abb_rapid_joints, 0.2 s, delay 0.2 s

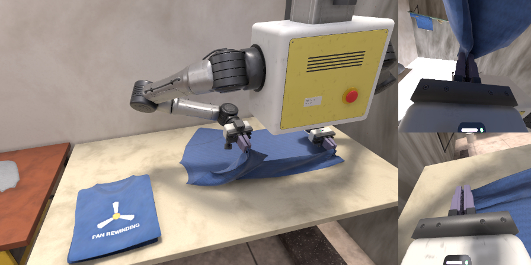R joints 52 50 -111 102 118 -96 49, 159 -277 66, -98 0 -18, 0 100 0, 4. L joints 65 44 -118 137 120 -68 82, 77 155 202, -95 -8 -31, 8 -100 0, 4. Torso joints 430. Base. Camera -626 453 688, 86 -16 -49, -22 -97 -6
T_ROB_R: MoveAbsJ [51.6,50.1,-110.9,102.4,117.6,-96.1,49.0], vmax, fine, tool0;
T_ROB_R: g_MoveTo 3.5;
T_ROB_L: MoveAbsJ [65.3,44.1,-117.8,137.5,119.5,-68.2,81.9], vmax, fine, tool0;
T_ROB_L: g_MoveTo 3.7;
Set_torso [430.2];
Set_base [0.0,0.0,0.0];

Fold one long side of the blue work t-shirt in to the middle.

T_ROB_R: g_MoveTo 0.5;
T_ROB_L: MoveAbsJ [65.3,44.1,-117.8,137.5,119.6,-68.2,81.9], vmax, fine, tool0;
T_ROB_L: g_MoveTo 0.2;
Set_base [-0.1,0.0,0.0];
